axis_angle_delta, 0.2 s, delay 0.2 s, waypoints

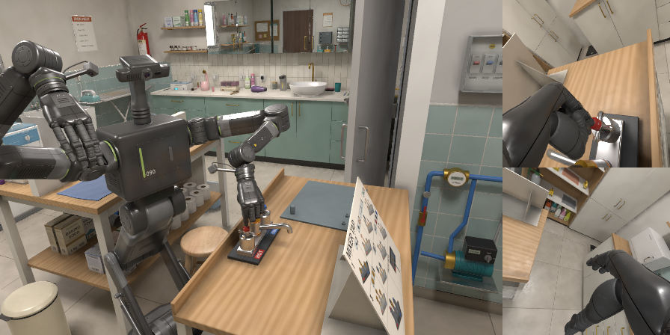R 365 -344 465, 0 0 -100, 100 0 0, 96, tips 15 -12 123, 21 106 124, 4 106 125, -13 107 122, -28 104 102. L 427 74 125, 3 -2 -100, -84 54 -4, 0, tips 21 -44 81, 18 -45 124, 6 -44 74, -10 -40 66, -22 -38 59. Base. Camera 1116 -592 703, -65 66 -37, 72 69 -4

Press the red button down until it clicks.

right position: 0.1 0.1 0.0; rotation: -0.60 0.79 0.13 0.1
left position: -0.6 0.3 -2.0; rotation: 0.57 0.76 0.31 2.6; thumb: 0.0 0.0 0.0; index: -0.1 -0.3 0.0; middle: 0.0 0.0 0.0; ring: 0.0 0.0 0.0; little: 0.0 0.0 0.0
base: 0.0 0.0 0.0
